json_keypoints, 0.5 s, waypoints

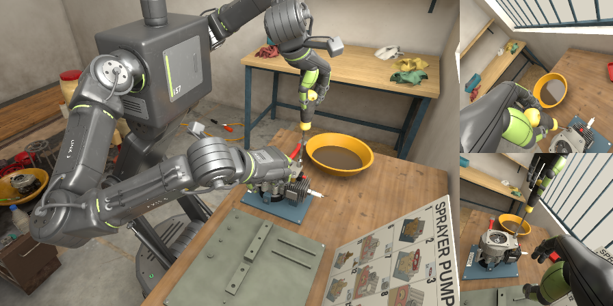R 435 -183 1041, -2 34 -94, 49 82 29, 46, tips 15 16 124, 24 77 126, 6 77 125, -10 40 66, -21 39 59. L 459 10 1149, -1 0 -100, -35 -94 0, 24, tips 16 -26 124, 22 -64 125, 3 -66 125, -13 -59 122, -28 -61 110. Base. Camera 604 -639 1476, -40 70 -60, 87 48 -2
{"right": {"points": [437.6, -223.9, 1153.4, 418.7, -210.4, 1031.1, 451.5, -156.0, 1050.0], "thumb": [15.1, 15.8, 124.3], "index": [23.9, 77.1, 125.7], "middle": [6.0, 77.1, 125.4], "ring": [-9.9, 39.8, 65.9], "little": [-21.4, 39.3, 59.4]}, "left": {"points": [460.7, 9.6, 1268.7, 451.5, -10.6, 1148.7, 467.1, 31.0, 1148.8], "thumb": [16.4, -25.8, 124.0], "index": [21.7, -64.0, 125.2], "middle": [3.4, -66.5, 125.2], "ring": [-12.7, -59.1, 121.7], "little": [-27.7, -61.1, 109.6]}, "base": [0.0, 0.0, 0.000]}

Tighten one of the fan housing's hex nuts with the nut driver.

{"right": {"points": [437.3, -223.4, 1153.7, 418.4, -210.0, 1031.4, 451.4, -155.4, 1050.4], "thumb": [15.0, 15.9, 124.3], "index": [23.9, 76.9, 125.6], "middle": [6.0, 77.0, 125.4], "ring": [-9.9, 39.8, 65.4], "little": [-21.3, 39.4, 59.4]}, "left": {"points": [455.3, 10.8, 1267.5, 440.3, 9.3, 1147.5, 469.2, 12.9, 1147.4], "thumb": [19.4, -65.1, 105.9], "index": [19.8, -42.0, 116.2], "middle": [4.6, -51.5, 119.2], "ring": [-12.7, -59.6, 121.8], "little": [-27.6, -61.1, 109.6]}, "base": [0.1, 0.0, 0.000]}
